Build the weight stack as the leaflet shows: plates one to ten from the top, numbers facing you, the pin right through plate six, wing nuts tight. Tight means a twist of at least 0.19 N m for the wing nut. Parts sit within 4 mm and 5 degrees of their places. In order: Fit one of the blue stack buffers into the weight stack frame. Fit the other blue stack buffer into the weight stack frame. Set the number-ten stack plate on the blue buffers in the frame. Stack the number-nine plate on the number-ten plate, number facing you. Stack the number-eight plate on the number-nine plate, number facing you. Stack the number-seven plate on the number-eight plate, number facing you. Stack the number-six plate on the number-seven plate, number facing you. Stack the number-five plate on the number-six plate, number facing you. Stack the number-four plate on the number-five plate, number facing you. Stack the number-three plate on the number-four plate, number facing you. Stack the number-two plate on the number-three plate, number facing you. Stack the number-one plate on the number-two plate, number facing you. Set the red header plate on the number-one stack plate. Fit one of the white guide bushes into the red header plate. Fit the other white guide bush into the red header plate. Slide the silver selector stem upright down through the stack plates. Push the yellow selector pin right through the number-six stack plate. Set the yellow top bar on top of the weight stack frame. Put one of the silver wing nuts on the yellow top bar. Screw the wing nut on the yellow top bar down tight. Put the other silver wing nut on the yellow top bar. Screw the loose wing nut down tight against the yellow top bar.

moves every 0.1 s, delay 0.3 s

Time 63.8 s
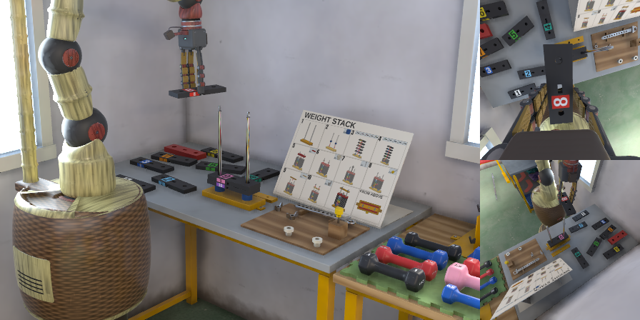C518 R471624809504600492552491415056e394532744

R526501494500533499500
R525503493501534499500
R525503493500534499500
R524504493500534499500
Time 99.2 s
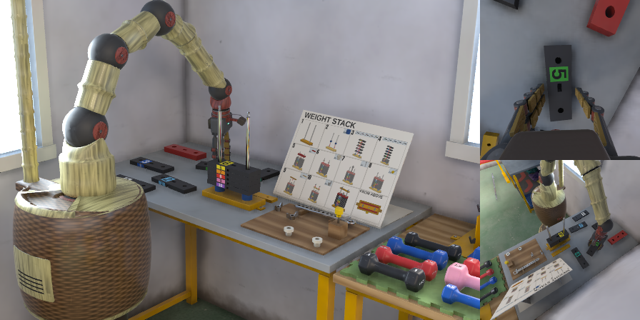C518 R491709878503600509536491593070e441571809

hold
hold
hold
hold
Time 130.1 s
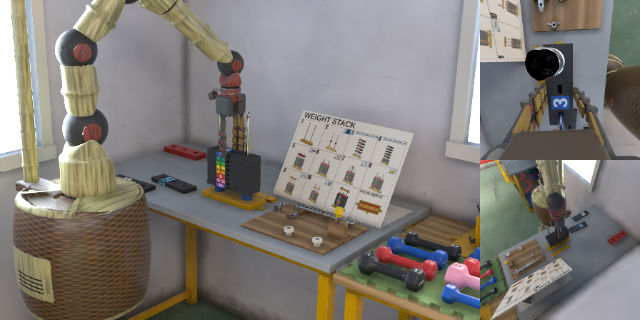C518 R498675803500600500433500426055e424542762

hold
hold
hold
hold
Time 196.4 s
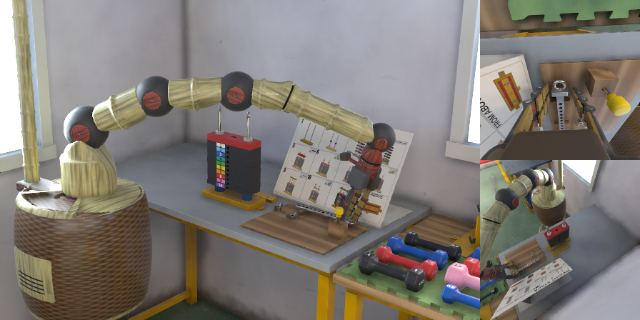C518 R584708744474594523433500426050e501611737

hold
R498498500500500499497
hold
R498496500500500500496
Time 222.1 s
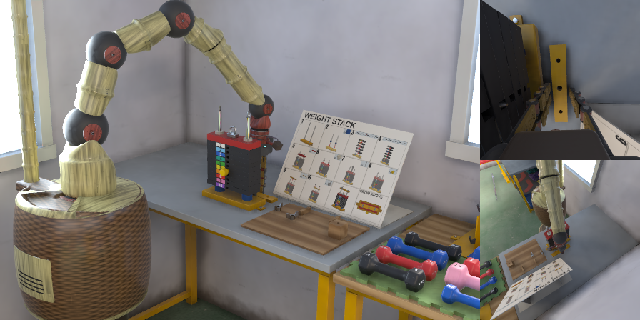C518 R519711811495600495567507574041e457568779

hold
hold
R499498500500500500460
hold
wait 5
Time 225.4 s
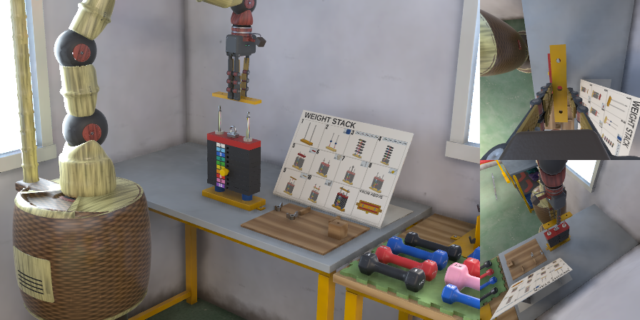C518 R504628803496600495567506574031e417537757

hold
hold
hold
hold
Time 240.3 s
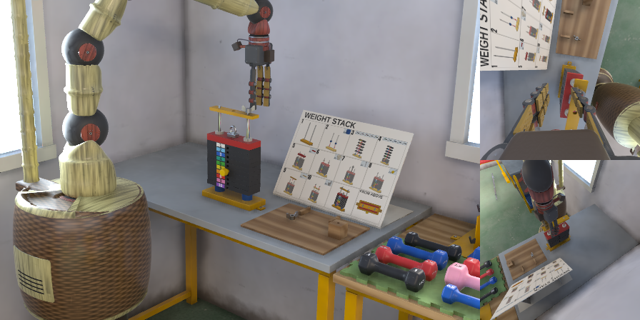C518 R520634800499600500450500413050e426539760

R476498493500488500500
R473498502499488500500
R473499510499488500500
R478499517500488500500
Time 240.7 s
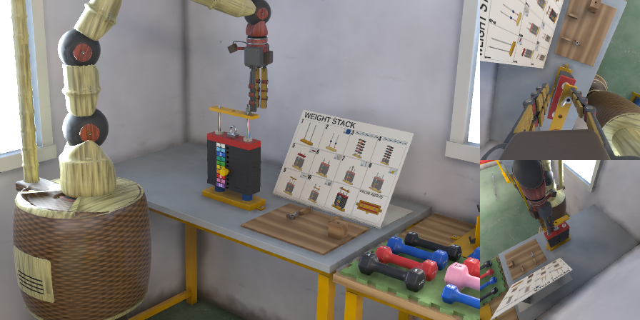C518 R516634793500600500465500406049e423538757

R487499520500488500500
R499499519500489500500
R508499515500489501500
R516499509500488501500
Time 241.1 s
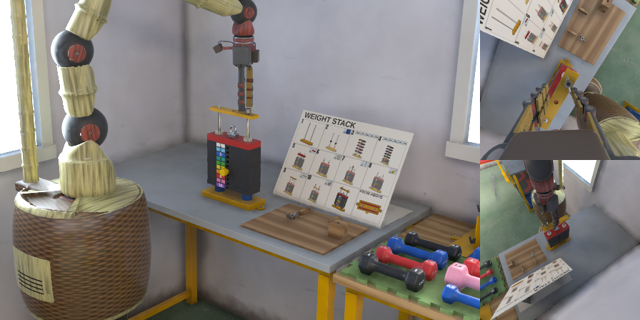C518 R507634798501600500482500402050e416537755

R522499502500488500500
R520498494501488499500
R513498487501488500500
R503498481500488500500
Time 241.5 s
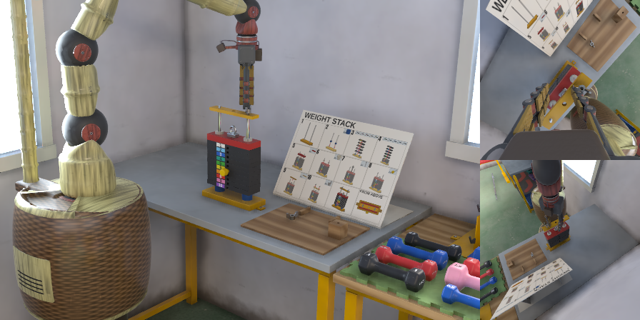C518 R511635804500600499498499400050e420538758

R495498478500489499500
R484498480500489499500
R475498485500488500500
R472499494499488500500
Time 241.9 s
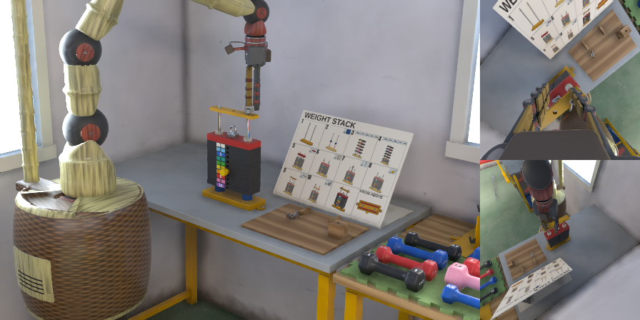C518 R516635798499600500515500401049e424539758

R473499501499488500500
R479499510499488500500
R486499516500488501500
R497499519500489501500
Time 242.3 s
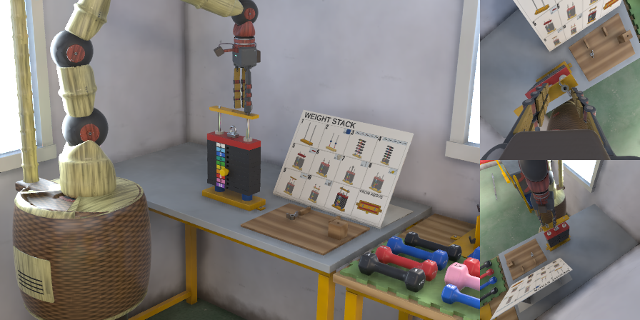C518 R507635794501600500531500405050e415536754

R506499517500489500500
R514499513500488500500
R519499507501488500500
R520499497501488500500
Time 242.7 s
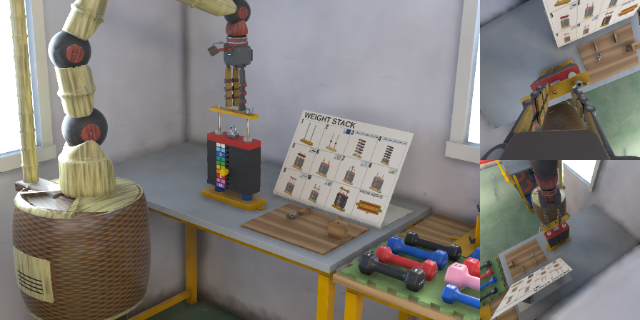C518 R503635800500600499546499411050e413536755

R516499487500488500500
R508498481500488500500
R498498478500489499500
R488498477500489499500
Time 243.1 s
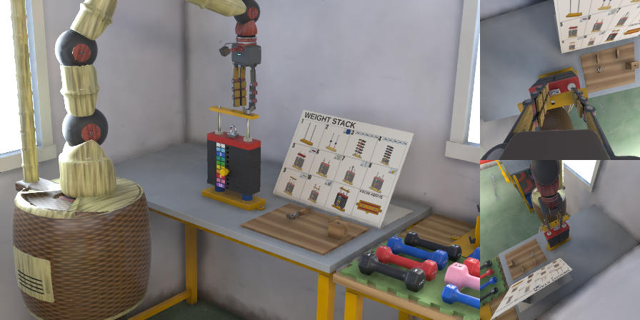C518 R511635802500600500561500421050e419537758

R480498478500488499500
R476499485500488500500
R477499494499488500500
R480499505499488500500
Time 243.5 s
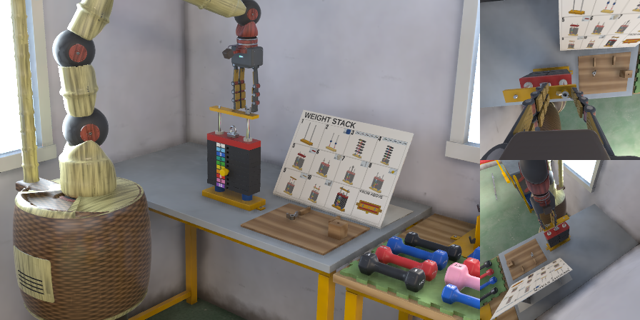C518 R509635793500600500573500432050e417537755

R485498513499488500500
R494499519500489501500
R503499521500489501500
R511499518500488501500
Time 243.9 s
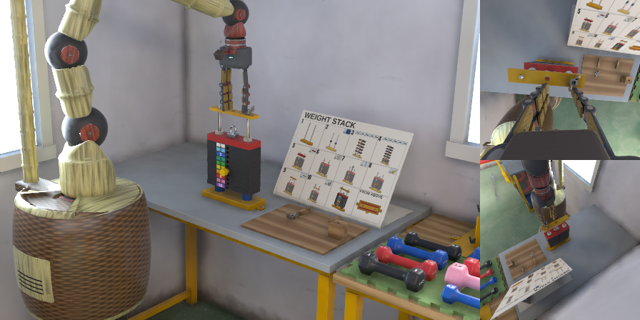C518 R501635792501600500584499445050e409535752

R515499511501488500500
R517499499501488500500
R517498489501488500500
R512498480500488500500
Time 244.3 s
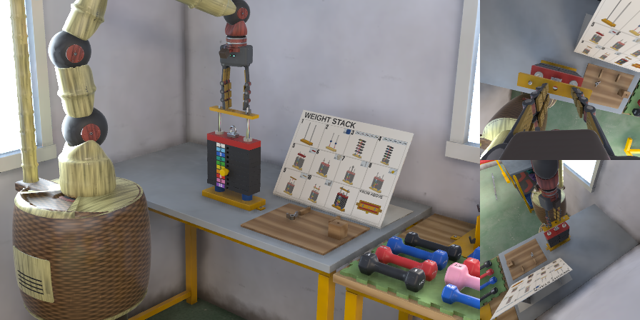C518 R503635800500600499592500460050e413536755

R505498475500489499500
R496499472500489499500
R489499474500488499500
R482499481499488500500
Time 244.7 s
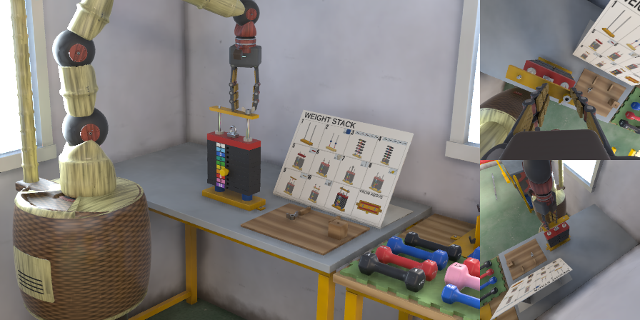C518 R509635795499600500597501476050e417537755

R479498491499488500500
R480499502499489500500
R484499510500488500500
R491499518500488500500
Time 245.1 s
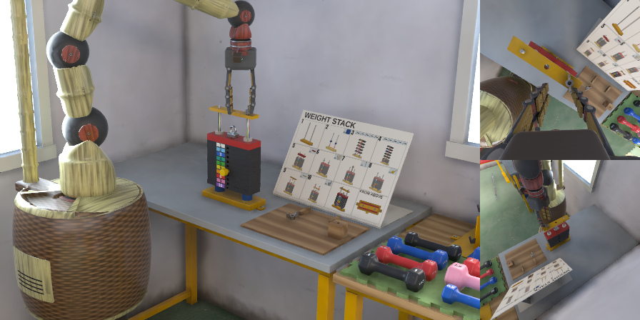C518 R504635786500600500600500492050e411536752

R498498522500488500500
R506499520500488500500
R513499513500488500500
R518499502500489500500
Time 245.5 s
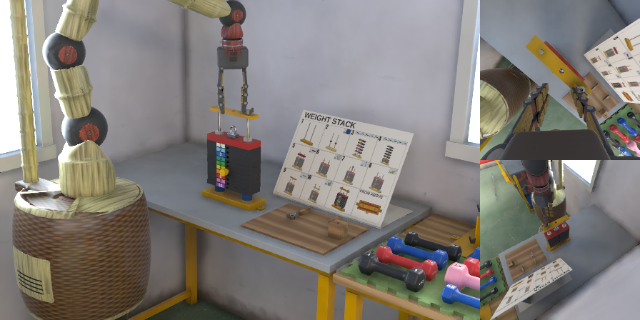C518 R499636791501600500600499509050e407535751

R520498492500489500500
R517499481501488500500
R513499474501488500500
R505499472500488500500
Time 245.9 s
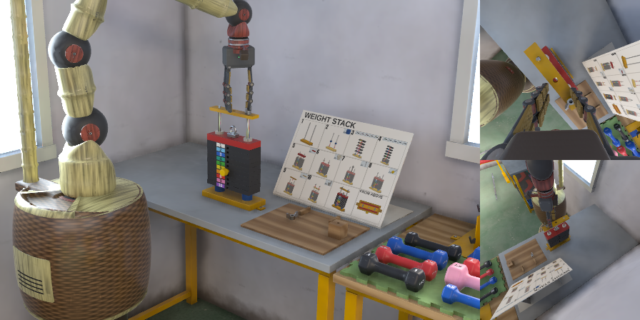C518 R505636795500600500597500525050e413536754

R500499479499489499500
R501502502499493499500
R505504523
R506504524
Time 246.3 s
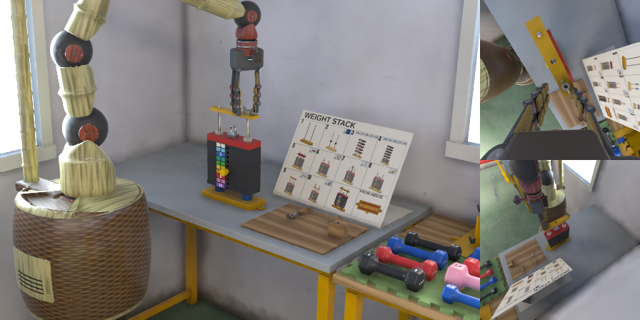C518 R510636786500600501591500542050e415536753

hold
hold
hold
hold
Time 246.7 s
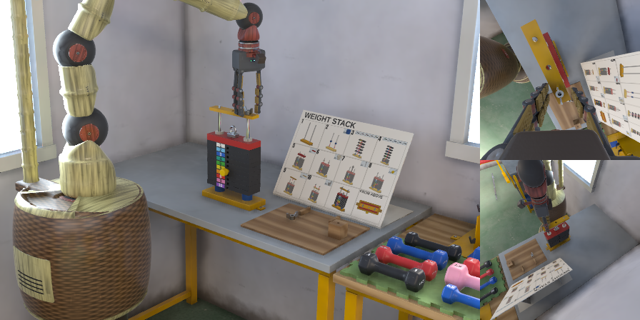C518 R512637792500600499589500546050e418537755

R499498500500500500460
R499498500500500500460
R499498500500500500460
hold
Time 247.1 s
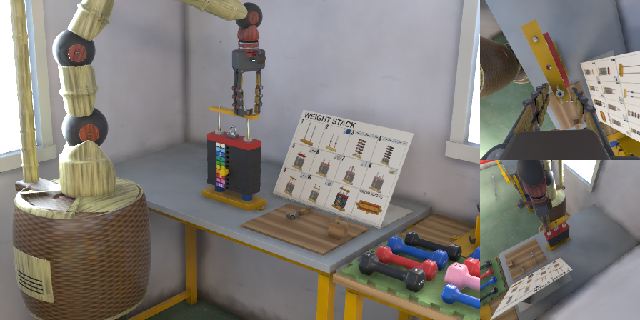C518 R512637791500600500589500545050e418537755

R499499500500500500460
R499499499501500499460
hold
hold
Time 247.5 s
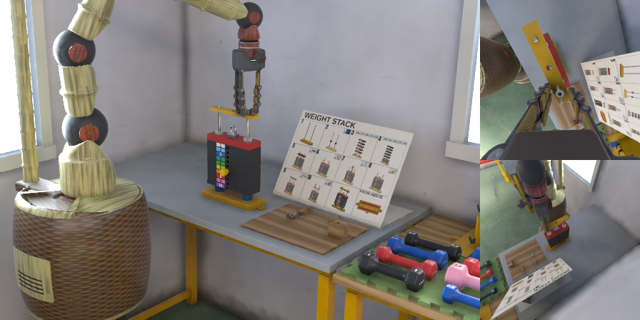C518 R511637791500600500589500545036e419537755

hold
hold
hold
R499498500
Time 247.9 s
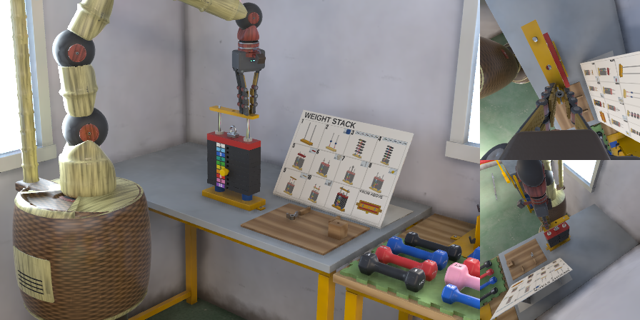C518 R512637791500600501589499546016e418537755

R499498500500504500500
R499498499500519500500
R498498499500536500500
R498498499500546500500
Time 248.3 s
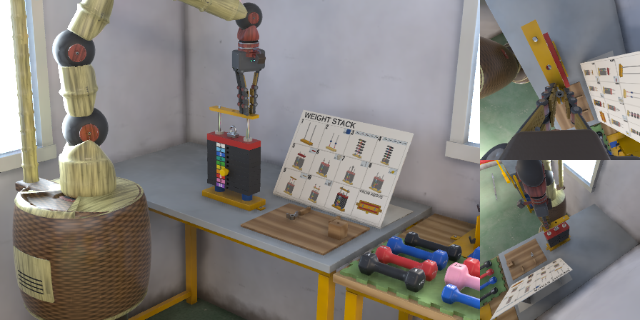C518 R512637791500600501589499545015e418537755

R498498499500548500500
R498498499500548500500
R498498499501548500500
R498498499501548500500
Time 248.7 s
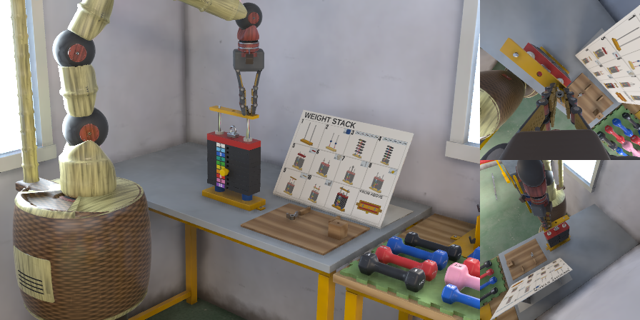C518 R512637791500600500600500497015e418537755

R498498499501548500500
R498498499500548500500
R498498499500545500500
R498498499500530500500
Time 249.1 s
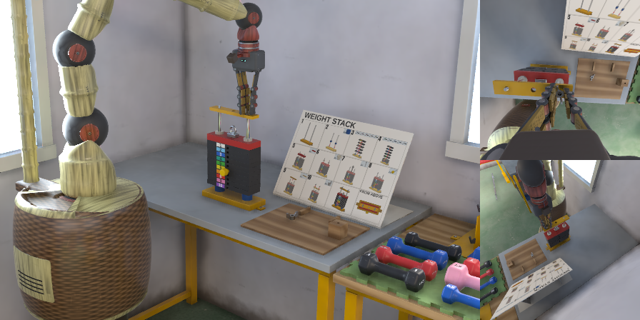C518 R512637791500600500576500435015e418537755

hold
hold
hold
R499498499501502500530
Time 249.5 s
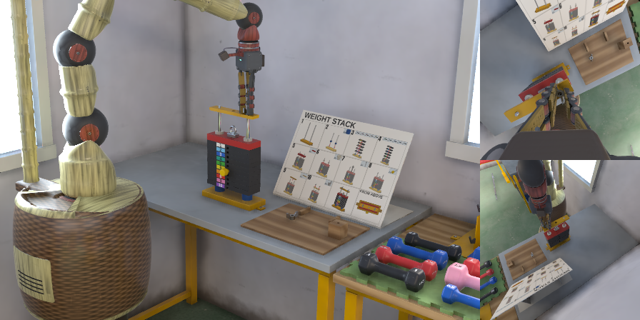C518 R511637791500600499536499407015e418537755

hold
hold
hold
hold
hold
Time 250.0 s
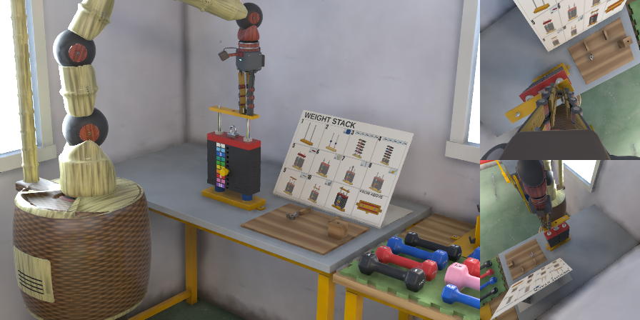C518 R511637791500600500535500406016e418537755

hold
hold
hold
hold
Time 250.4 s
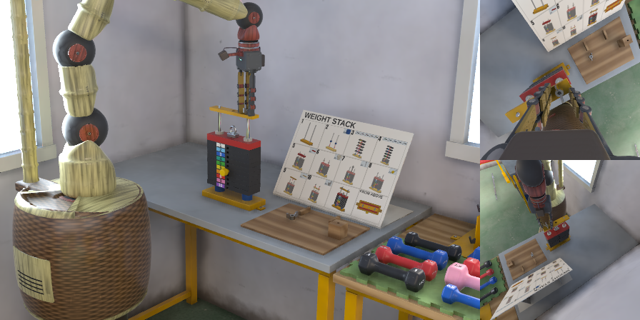C518 R511637791500600500534500406044e418537755

R499489500
R500478499
R508472493500500499500
R518476484
R530488473
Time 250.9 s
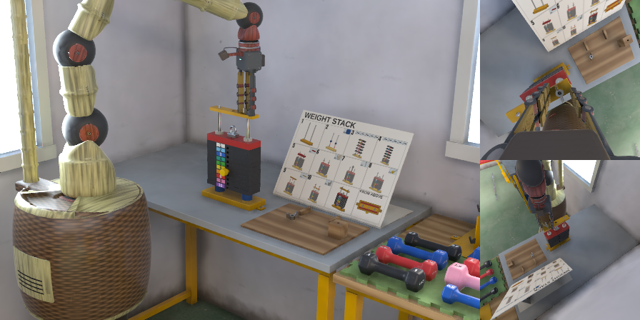C518 R511636791499600500534500406045e418537755

R538501466
R536522464499499500500
R529538467499498500500
R521551471499497499500
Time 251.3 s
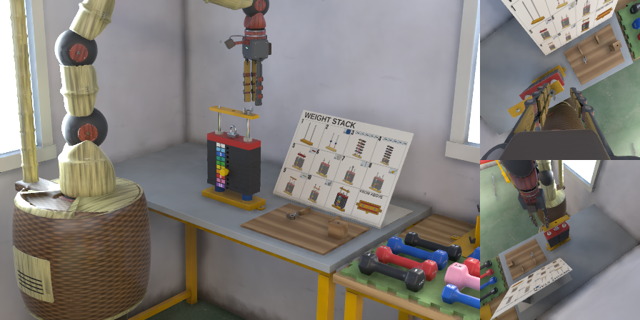C518 R518628786500600500534500406045e421537754

R518554474
R515557477500498499500
R514559480500498499500
R513561484500497499500
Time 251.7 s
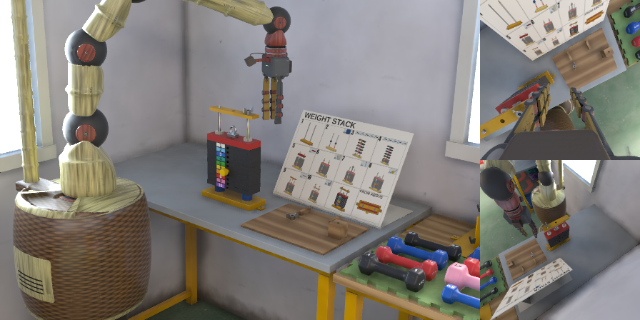C518 R531641772499600500536500407045e433541753

R512562487
R512562488499498499500
R511561488499498499500
R509556490500497499500
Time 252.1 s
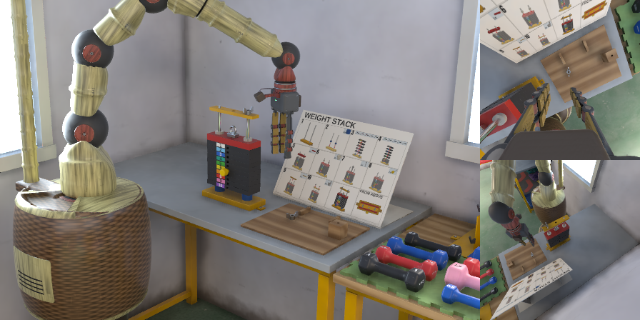C518 R538665764499600500539501408045e445548752

R507550492
R504539495
R501527499
R499513501
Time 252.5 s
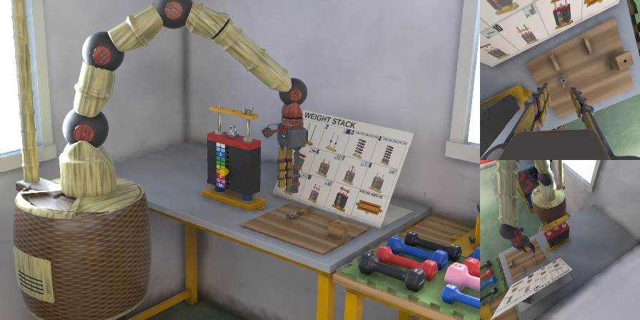C518 R543690759499600500541500409045e459559751

hold
hold
hold
R500505498500499500488
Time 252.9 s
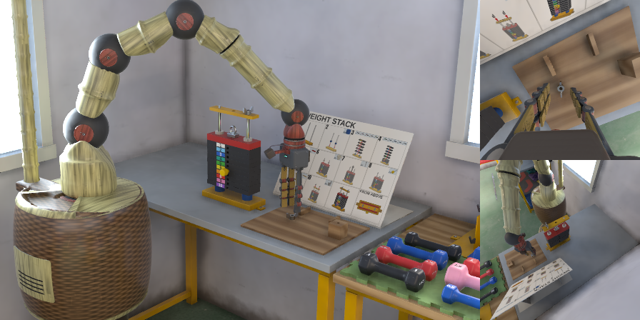C518 R544703758499600500542500409045e465565751

R500512498
R500516498
R499514499
R499508500500500499500
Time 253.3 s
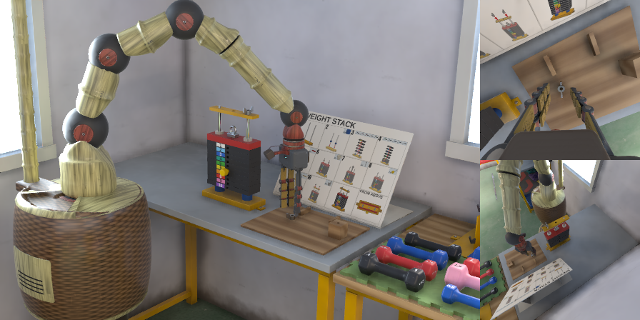C518 R544703758500600500542500409045e466565751

hold
hold
hold
hold
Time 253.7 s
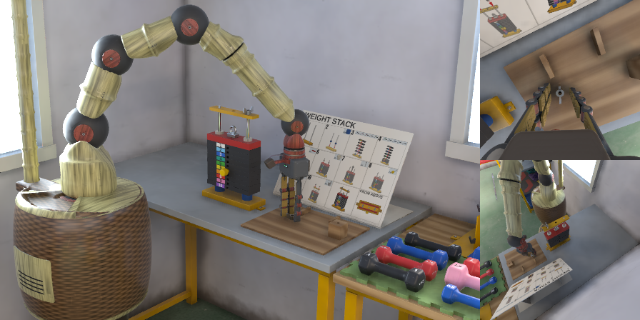C518 R545710757500600500543500410039e468568751

hold
R499498499500500500466
hold
hold
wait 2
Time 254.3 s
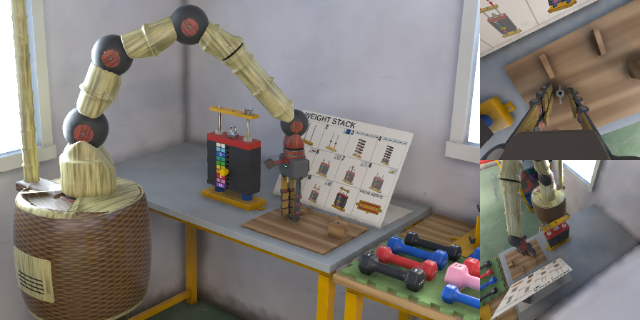C518 R545710757500600500543500410033e468568751

hold
hold
hold
hold
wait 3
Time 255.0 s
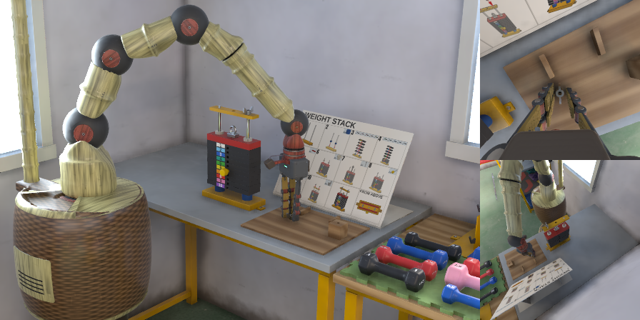C518 R545710757500600500543500410023e468568751

hold
hold
R499492500
R499483500
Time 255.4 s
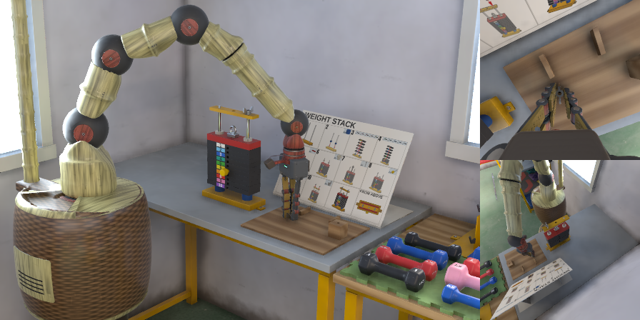C518 R545710757500600500543500410015e468568751

R499470500
R498461501
R498454508
R498452520
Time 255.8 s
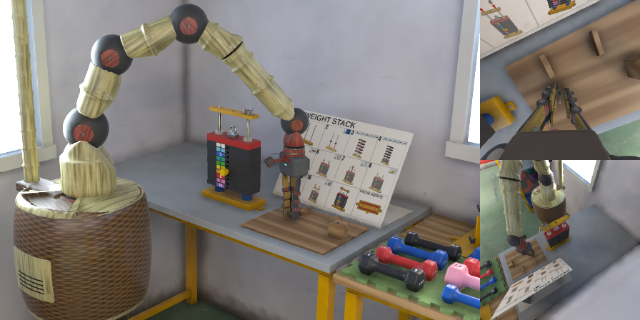C518 R545707757500600500543500410015e467567751

R497451533
R496453541
R494453545
R489453544
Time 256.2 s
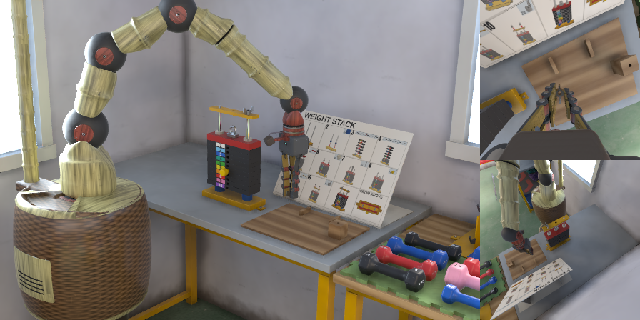C518 R544691760501600500543500410015e460559752

R484452542
R478453539
R474453538
R470454536
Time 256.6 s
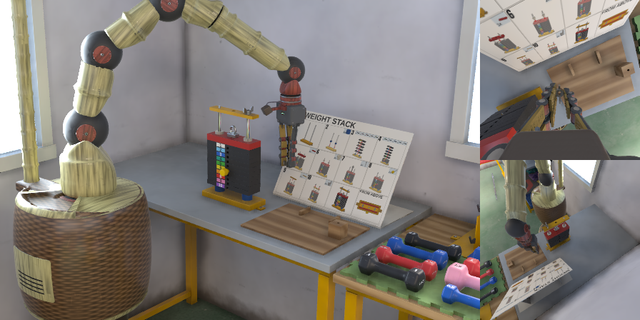C518 R542672778500600499543499410015e452553758

R469453535
R468454534
R464456533
R458460530
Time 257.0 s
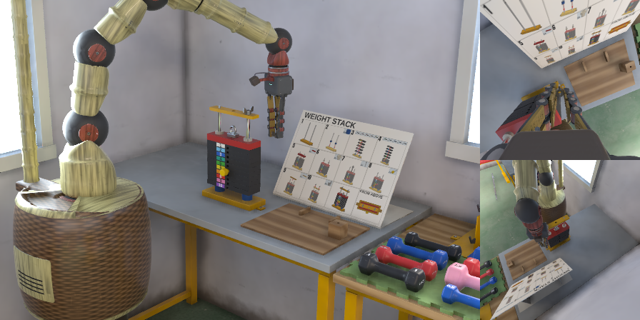C518 R533654794501600499543499410015e440546762

R450467524
R444475517
R444483511
R451490506
